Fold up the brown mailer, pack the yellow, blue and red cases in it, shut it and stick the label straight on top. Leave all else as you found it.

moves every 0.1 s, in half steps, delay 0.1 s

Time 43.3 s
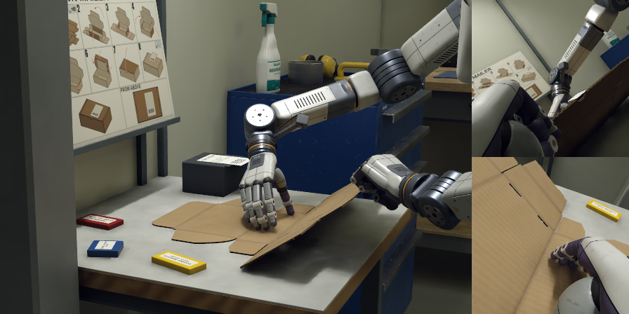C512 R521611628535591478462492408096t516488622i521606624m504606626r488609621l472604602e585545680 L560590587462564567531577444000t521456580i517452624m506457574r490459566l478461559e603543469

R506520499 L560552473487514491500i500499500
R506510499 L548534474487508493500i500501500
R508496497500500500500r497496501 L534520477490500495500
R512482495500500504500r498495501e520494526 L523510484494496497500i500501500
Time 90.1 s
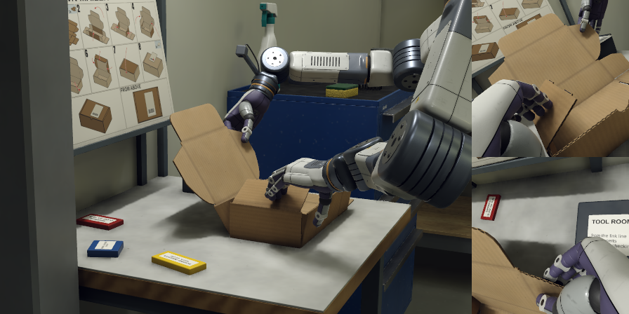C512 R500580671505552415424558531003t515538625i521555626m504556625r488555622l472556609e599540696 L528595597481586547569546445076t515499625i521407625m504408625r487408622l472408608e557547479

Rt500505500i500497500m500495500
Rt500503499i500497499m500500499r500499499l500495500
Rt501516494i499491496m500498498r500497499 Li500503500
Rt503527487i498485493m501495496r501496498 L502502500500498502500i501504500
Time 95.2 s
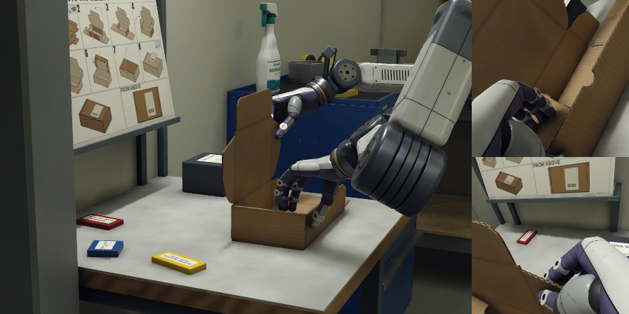C512 R519573658474566429405495530000t516541624i522553626m505553625r488551621l473549610e636546700 L530599597467594509558527424050t515484625i521421625m504418626r487425622l472423609e551553491

Lt500509500i500492500m500494500r500489500l500489500
Li500495500m501494500l500492499
Lm501496500r500496500
L498502500
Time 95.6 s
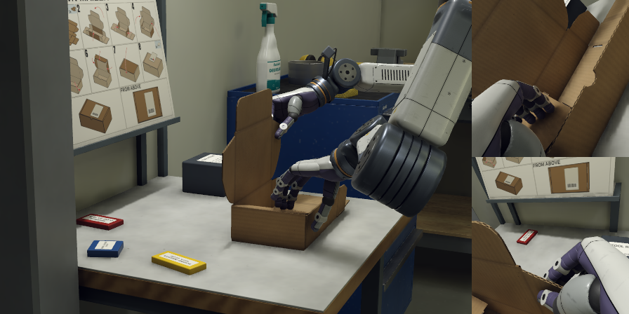C512 R519573658474566429405495530000t516541624i522553626m505553625r488551621l473549610e636546700 L530599597467594509558527424065t515493625i521413626m504413626r487413622l472411609e551553491

Lt500503500i500498500m500496500r500497500l500498499
L502502496496498494500t500505500i500495500m500494500r500496500l500496499
L505502488487498489500i500496500m500494499
L503502484485508489500
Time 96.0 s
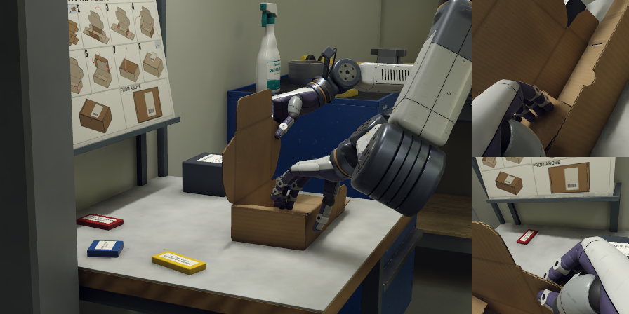C512 R519573658474566429405495530000t516541624i522553626m505553625r488551621l473549610e636546700 L530600596470595505560523423075t515497625i521409626m504406625r487409622l472407608e550553491

L495504484491524493500r500499500
L489504489498536494500m499502500
L487502489499542494500m500503501
L487502491501542494500m500504501
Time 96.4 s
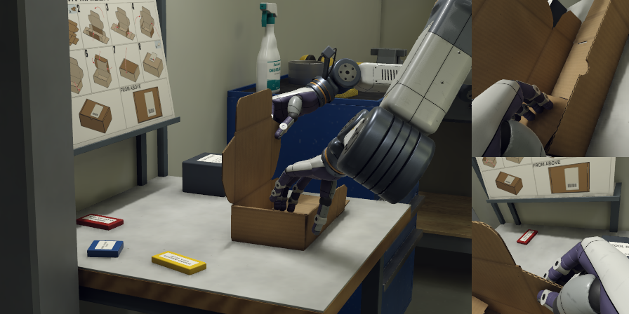C512 R519573658474566429405495530000t516541624i522553626m505553625r488551621l473549610e636546700 L529600594474596506547518413078t515498625i521407625m504404624r487408622l472406608e546548488

L487502491502542496500t500501500m500502501r500501500l500502501
L485504493503542494500t500492500i500505500m500506501r500504500l500507502
L484506497507542491500
L482506502509540489500t500497499i500505500m501505500r500504500
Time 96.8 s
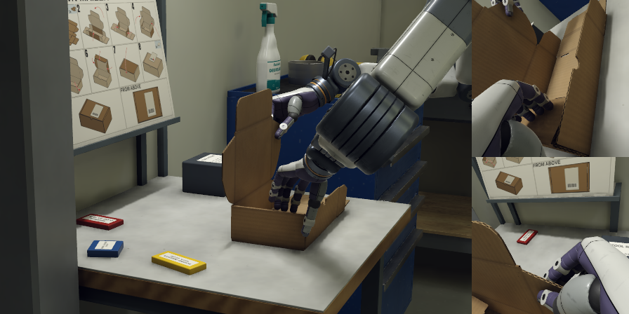C512 R519573658474566429405495530000t516541624i522553626m505553625r488551621l473549610e636546700 L527600593481597516518519404069t515493625i521411625m503408625r487411622l472412609e537534483

L484508503511540487500t500499499i500504500m501505500r500504500
L484506505511536487500t500501500i500501500m501500500r500504500
Rm500496499 L484506505509532489500t500496500i500502500m500501500
L486504505507528491500t500494500i500502500
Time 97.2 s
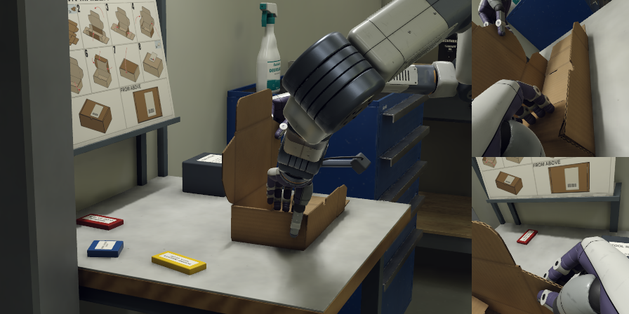C512 R519573658474566429405495530000t516541624i522553626m505553625r488551621l473549610e636546700 L525601594492596526498526403066t515493624i521414625m504411625r487415622l472413610e528525485

L486504505507528491500t500493500i500504500m500503500l500502500
L484506505507530491500t500494500i500505500m500504500r500501500l500504500e420404599
L480506504509532491500t500503500i500501500m500504500r500499500l500499500e436422602
L482508503509536489500e456448592
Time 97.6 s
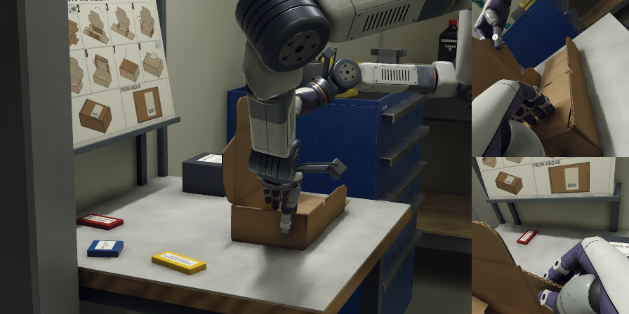C512 R519573658474566429405495530000t516541624i522553626m504553625r488551621l473549610e636546700 L522601596504594533478533408056t516486624i521416625m504414625r487416622l472416610e511504503

L484508501507534489500e472472573
L492506501503524492500e486492545
Lm500502500e495500516
hold
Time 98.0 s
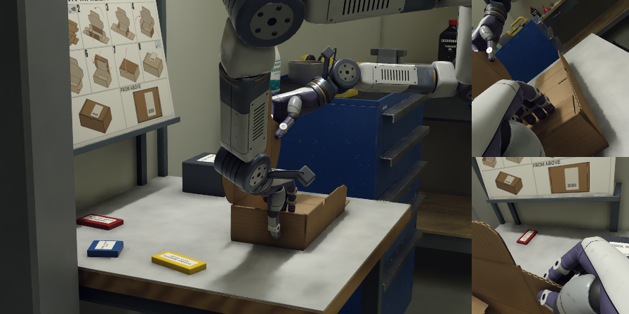C512 R519573658474566429405495530000t516541624i522553626m504553625r488551621l473549610e636546700 L520602596514592535466538414061t515490624i521415625m504414625r487415622l472413610e507501512

hold
Lt500499500m500501500r500501500
L498504504t500497500i500502500r500506500l500506500
L495506506t500493500i500504500m500502500
L491506507t500493500e500508504
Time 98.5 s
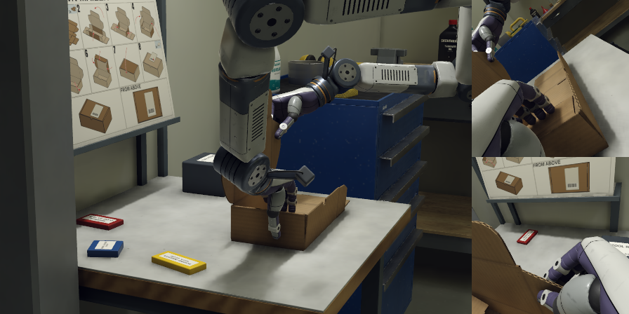C512 R519573658474566429405495530000t516541624i522553626m504553625r488551621l473549610e636547700 L520602596514593535466538414060t515490624i521415625m504415625r487416622l472414610e507501513

L490508505498500502500t500493500i500505500m500503500r500501500l500502499e500510504
Rt501528486i497478490m500495498 L492510503492500503500t500495500i500505500m500504500r500501500l500502499e500504502
L496514500488500505500t500496500i500506500m500504500l500503500
L498514498484500505500t500496499i499506500m500504500l500503500
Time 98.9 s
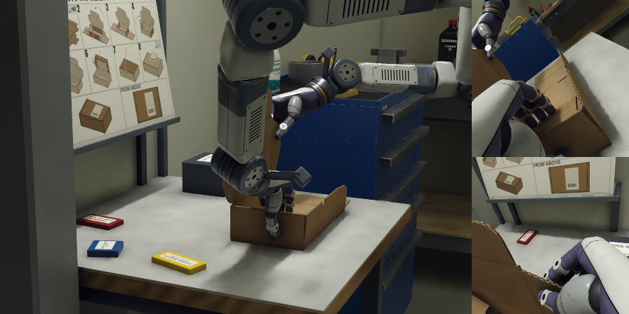C512 R519573658474566429405495530000t516541624i522553626m504553625r488551621l473549610e636546700 L519603597514593534465536414049t516482624i521418625m504417625r487420622l472420609e507502513

L498514498485500507500t500495499m500504500r500501500l500503500e495492514
L498514498484500505500i499505500m500504500l500503500e497492510
L498512498486500505500t500497500i500505500m500504500l500503500
L498510496485500507500t500497500i500505500r500501500l500503500
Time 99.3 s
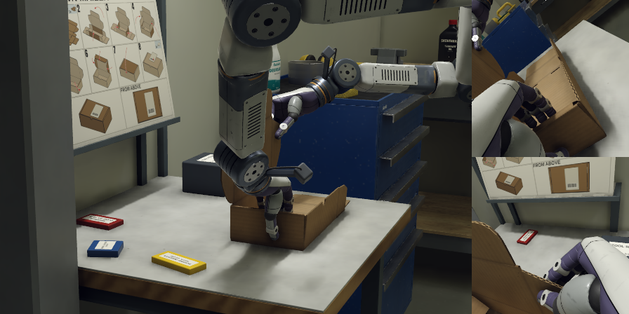C512 R519573658474565429405495530000t516541624i522553626m504553625r488551621l473549610e636547700 L519606596510596525464527411040t516477624i521422625m504422625r487421622l472424609e506501516

L498510496481500508500t500497500i500505500m500503500
L498510498479500508500t500497500m500503500r500501500l500503500
L498508498481500508500t500497499i500505499m500503499r500501500l500503500
Lt500496499i500506499m500504499r500502500l500503500
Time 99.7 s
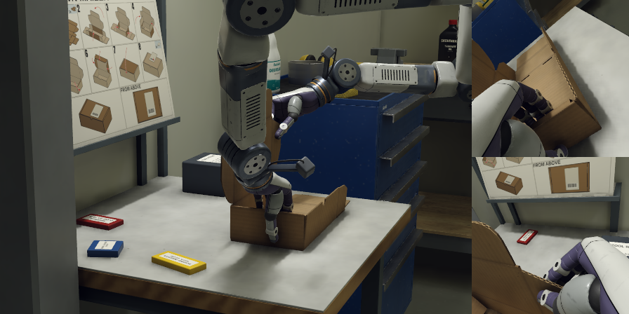C512 R519573658474566429405495530000t516541624i522553626m504553625r488551621l473549610e636546700 L518607595506599513463514408034t516474624i521426626m504425625r487422622l472427609e505497521

L500504498494500502500t500495499i500506499l500502500
Lt500495499m500503500
Lt500495499i500505499m500503500r500502499l500501500
R500500500500500500500 Li500505499l500502500
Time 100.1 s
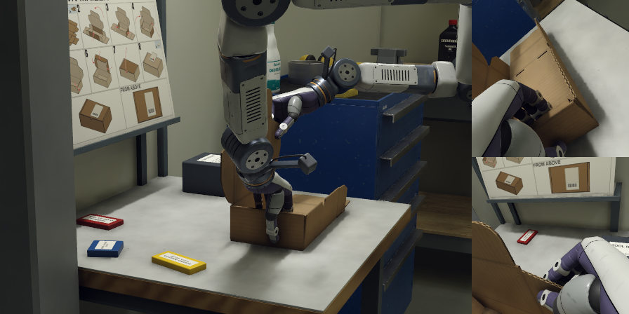C512 R519573658474566429405495530000t516541624i522553626m504553625r488551621l473549610e636546700 L518608595503600507463508408025t516469623i521430625m504429624r487424622l472430609e504495525

Lt500496500m500502500
Lm500502500r500501500
Lt500495499i500505500m500502500l500501500
Lt500494499m500503500l500502500
Li500506499
R498502500t500523490i497482491m500497498r500498499 Lt500493499r500501500l501502500
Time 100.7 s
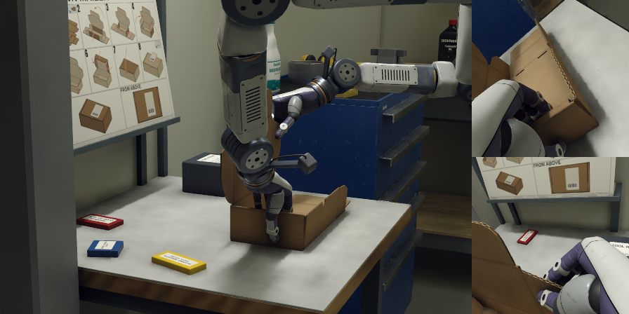C512 R519573658474566429405495530000t516540624i522553626m504553625r488551621l473549610e636546700 L518608595503600507463508408023t516469623i521432625m504431625r488426621l472433609e504494525

R498506502t499519492i498484492m500499499 Lt500492498i500506499m500504499l501502500
Rt498516493i497485493r500499500
Rt497515494i495487494m500501500 Ll500501500
Rt496514495i494488495
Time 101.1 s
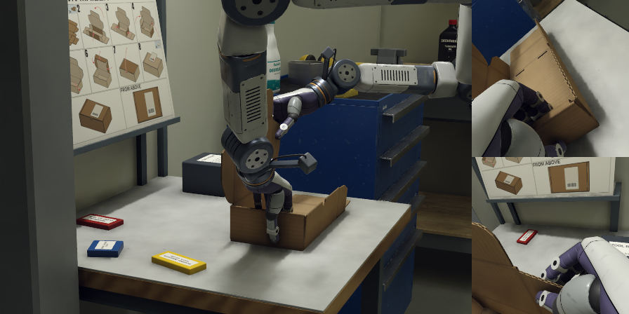C512 R519574658474565429405495530000t516540624i523552626m504553625r487552622l473549610e636547700 L518608595503600507463508408022t516469623i521432625m504431625r488427621l473435609e504494525

Rt497513495i497488495r501498499 Lt500494498m500503499
Rt497512496m500499500
Ri499488495 Lt500493498
R500506502t498511496r500499500 L495500492502500500500t501484495i499510497m500505498r500502500
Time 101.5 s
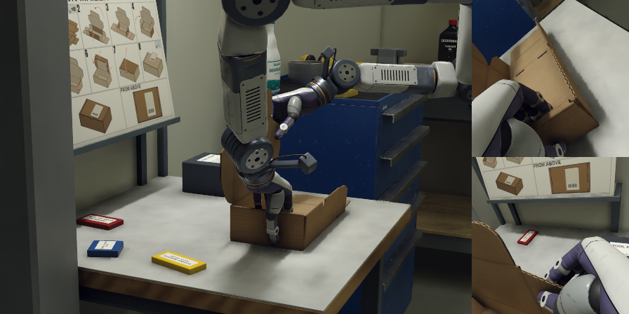C512 R519573658474565429405495530000t515539624i520553626m504554625r488552622l472549610e636547700 L518608595503600508463508408022t516469623i521432625m504431625r488427621l473435609e504494525

R500506502502500498500i500489496 L492500481504500500500t503474489i499516495m500508497r500503500
L490498479510500497500t503474489i499516495m500509497
L493500483515500493500t503476490i500517495r500503500l500502500e510524451
Rr500498499 L495502488517498493500t503478491i500518495m501510497r500503500e514536447
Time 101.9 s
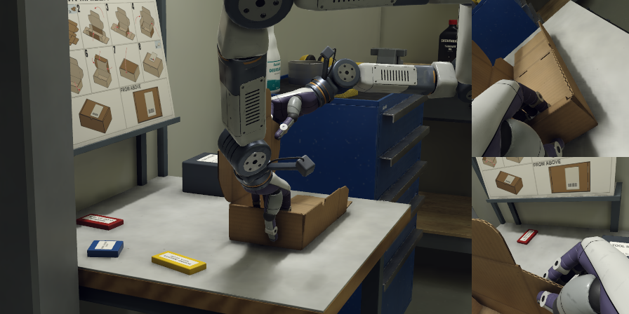C512 R519574657474566429405495530000t516540624i522553626m504553625r488552622l473549610e636547700 L517607593505599514463515408018t515465622i520432625m504431625r488430621l472433609e505497519

L497502492517498493500l501504499e517544444
L498500494519500492500i499518494m501511496r500503499l501505499e520546448
L498500494521500490500e522546450
L498500494521498490500t503480492i499515495m500508497r500503500e524548454
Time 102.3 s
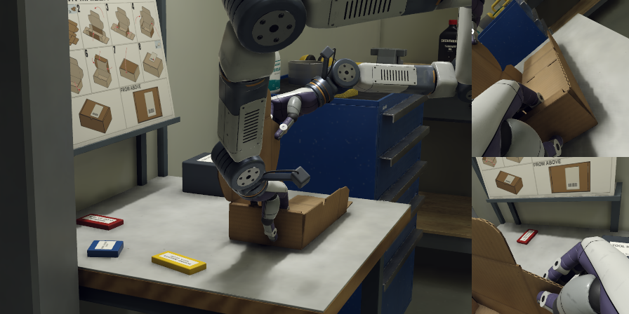C512 R519574658474566429405495530000t516539624i522553626m504553625r487551622l473549610e636547700 L517607592510597524463526411011t516462621i521436625m504435624r488433621l473434609e508502511

L498500496519498492500
L496498496519498492500i500510497m500504499l500505499
L496496496521498492500i500509497r500502500l500505499
L494496497517496493500r500502500
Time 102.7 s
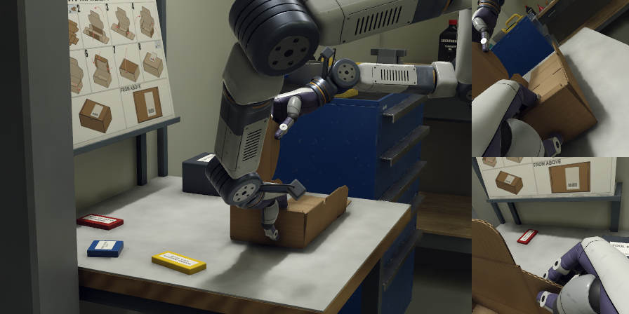C512 R519574657474566429405495530000t516539624i522553626m504553625r487551622l473549610e635547700 L517607592515592536464539415005t516461621i520441624m504440623r488435621l473433609e512511505

Lt502481492m500502499r500502500
L498498498508496497500r500502500l499505500
hold
Li500508498r500502500
L498498500502496500500
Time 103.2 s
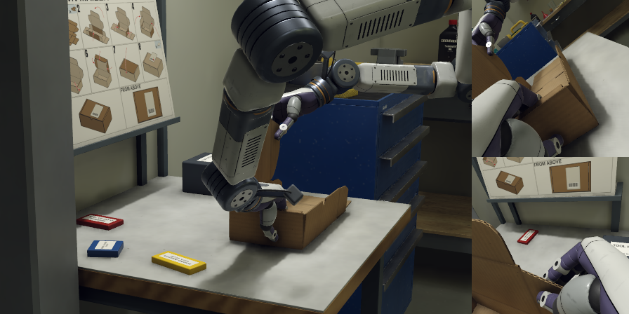C512 R518574657474566429405495530000t516539624i522553626m504553625r487551622l473549610e635547700 L517607591516591538464541416006t516461622i520441623m504440623r488438621l472432609e512512504

L500498504488496505500r500502499l500506499
L503498508475496510500
L503498512467496513500t502479491i500510497m500504499r500503499l500506499
Rt497510497 L503502514465496513500m500505499r500502500l500504500
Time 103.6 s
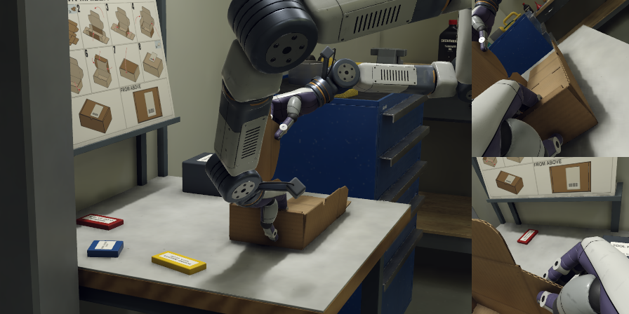C512 R518574657474566429405495530000t516539624i522553626m504553625r487551622l473549610e636547700 L517607591512595529463532412005t516460621i520441624m504439623r488438621l473435609e510507507

L503502514463498515500i500512496m500506499
L503504510463500515500t502479491m500506498r500502500e477436588
L502504506469500513500r500503499l500502500e486456573
L501508506477498508500t502477490m500506498l500500501e494476547
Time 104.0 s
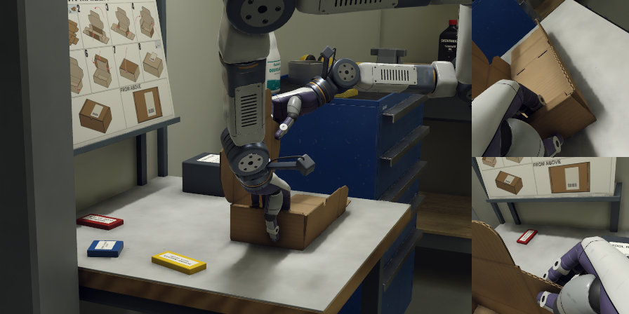C512 R519574658474566429405495530000t516539625i522553626m504553625r488551622l473549610e636546700 L517608593502600506462506408004t516460622i521442624m504441624r487440621l473438609e505495521

L502510504482500505500i499512496e497490534
L500514504484500505500t502476489l500501500e499500530
L500520502486500505500e499502530
L500522502486500505500e500510524
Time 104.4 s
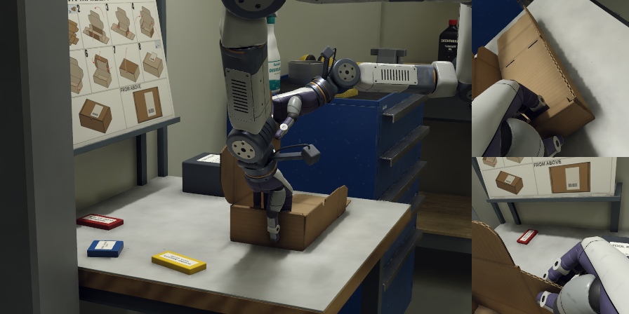C512 R519573657474566429405495530000t516539625i522553626m504553625r488551622l473549610e636546700 L517609593497600491463491408004t516461623i521442624m504442623r487441620l473439609e504492530

Re500502500 L498526502488500505500i499513495l500501500e500512522
L498526502490498503500e500514522
L498526500e500512520
L498516500496500500500e501510508
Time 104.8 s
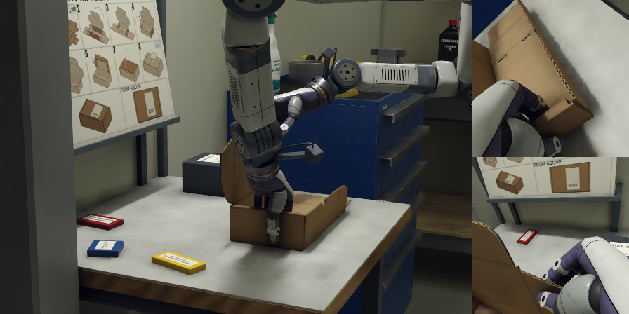C512 R519574657474566429405495530000t515539625i522553626m504553625r488551622l473549610e636547700 L517611593494599486463485408004t516461623i520443624m504442623r487441620l473440609e504492533

hold
hold
Rt498511496m500498499
Rt499515494i498487494m500497498 L498514500
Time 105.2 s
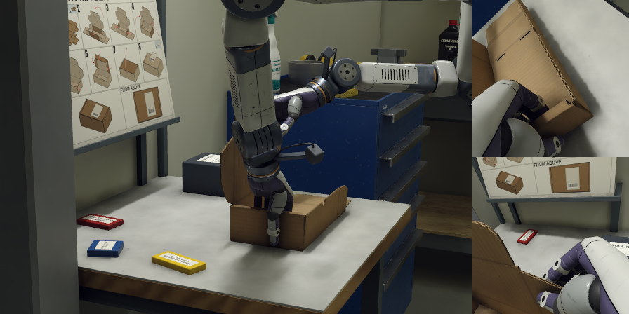C512 R519573657474566429405495530000t515539625i522553626m504553625r488551622l473549610e636546700 L517611593493599485463484408004t516462623i520443624m504442623r487441620l473441609e504492533

Rt500525489i497482492m501495497r501497499l500499499 L500506500
Rt500521492i498486494r501498499 L500498500500500500500t502482492i500509497m500503499
Rt500506498i499496499m500499500r500499500l500501500 L500498500t501495498i500503499m500501499
Rt500498500i499502500m499502501r499502500l500502501 Lt500501500i500499500m500499500r500499500l500499500
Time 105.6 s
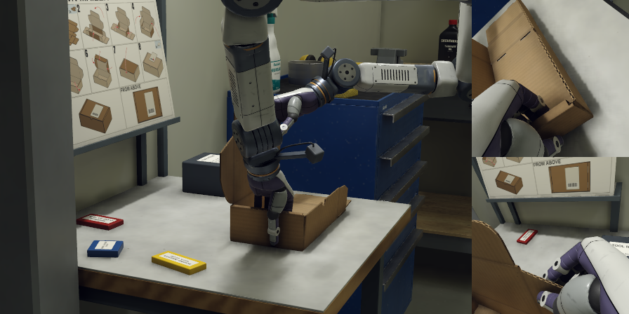C512 R519574658474566429405495530000t516540625i523552626m505552624r488551622l473548609e636546700 L517610593493599485463484408005t516462623i520442624m504442624r487441620l473441609e504492534

Rt499496500i499504500m499504500r499504500l500504501 Lt500503500i500497500m500497500r500496500l500496500
Rt499494500i500506499m500506500r500503499l500507500 Lt500503500i500496500m500496500l500495500
Rt499486500i500514500m500512500r501513500l500521500 Lm500497500r500498500
Rt499490500i499513500m500511501r501510500l500518500 Lm500499500
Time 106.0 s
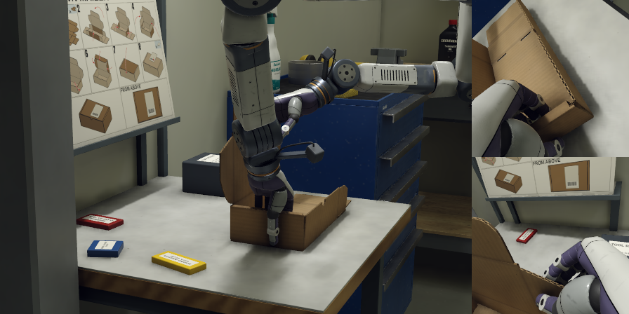C512 R519574658474566429405495530012t515533625i523560626m504559625r488556621l472557610e636546700 L517610593493599485463484408012t516466623i520439624m504438623r487438620l473436609e504491534

Ri499508500r500509500l500511500 Lt500504501m500500501r500499501l500497500
Rr500506500l500503499 Li500499501m500499501r500498501
Lt500504501i500498501m500498501r500498501
Ri499500500 Lm500498501r500498500
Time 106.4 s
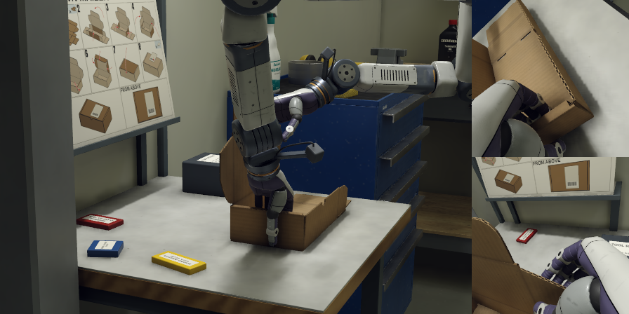C512 R519574658474566429405495530026t515526625i522568626m504567626r488566621l472569609e636546700 L517610593493599485463483408016t515469624i520437625m504437624r487437621l473433609e504491534

Li501498500r500499500
R500496504 L500490500504500498500
R508478523 L500452498513500493500
R516458543 L497414492527500488500
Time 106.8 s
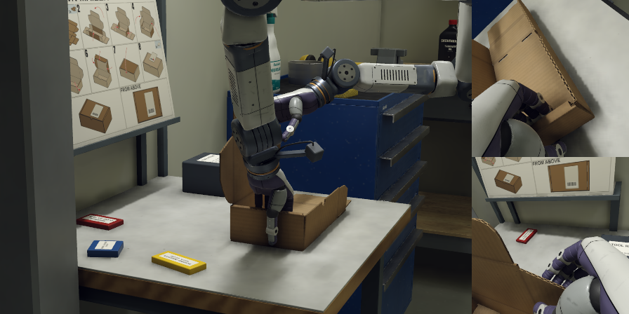C512 R519574658474566429405496530027t515526625i521568626m504567626r488568621l472570609e636546700 L517609594494599486463485408020t515470624i521436625m504436625r487435621l473433609e504491533

R521446554 L495402482535500485500t500501500
R522450552500498502500 L494416476535496485500t500506500i500495500m500495500r500494500l499494500
R513474541507492509500 L501450486525484486500
R506504528513484517500 L510480503511470485500m500495500
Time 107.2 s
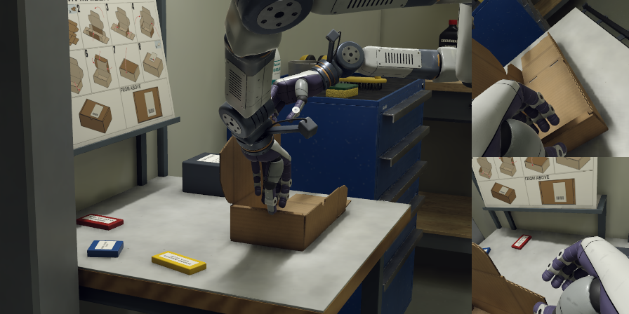C512 R523564668474566430405494530027t515526625i521568626m504567626r488568621l472570609e640539705 L517592591503600507464508407025t515473624i521433625m504433625r487433621l473430609e509496504

R500522518516478523500 L519498514503462484500l500499500
R499524516516476525500 L521500516499460484500
R501524514518476527500 L523500512501460486500
R503522512520478526500 L521500510501462486500
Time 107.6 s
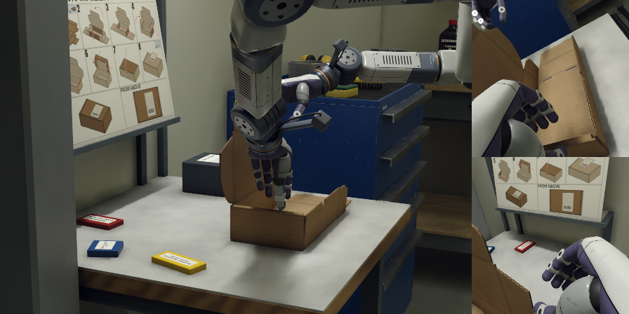C512 R523568672474570433404478515027t515526625i521568626m504567626r488568621l472570609e641540705 L520591594511599511489513401031t515476624i521431625m504430625r487429621l472428609e510494502

R503522512518478525500 L521500510501462486500e484460550
R501522512518478523500 L519498510499462486500e491480533
R499522514518478525500 L519500510499460486500e495496516
R501522514518478525500 L519500508499460486500e497504510
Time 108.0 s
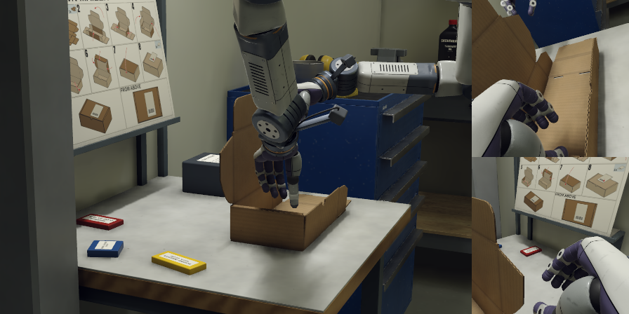C512 R523572675471573438408461497027t515526625i521568626m504567626r488568621l472570609e640546701 L525590596516597515516513402031t515476624i521431625m504430625r487429621l472428609e507486511

R503524510518476525500 L521502508499460486500e497512510
R501522512520476524500 L521498510499462486500e498518502
R501522514520478524500e485510487 L523500512501462486500e503534490
R501524514518478525500e479514486 L521500510501460486500e506544481
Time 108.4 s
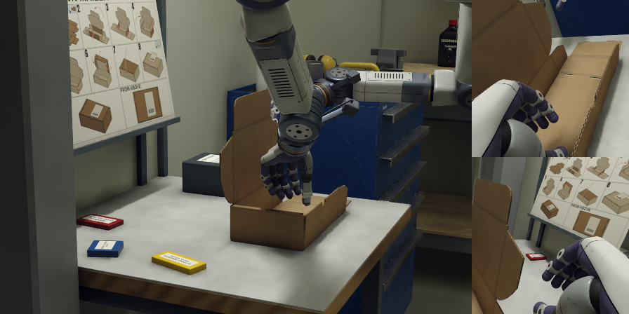C512 R523577678468576443419447475027t515526625i521568626m504567626r488568621l472570609e636551696 L529590598522595521546509412031t515476624i521431625m504430625r487429621l472428609e507490511

R501524514518476525500 L523502508501460486500e510554475
R501522512518476525500 L521500510499460486500e512560479
R501522514518478525500 L521500510499460486500e514564477
R501524514518478525500 L521500510501462486500e518568478
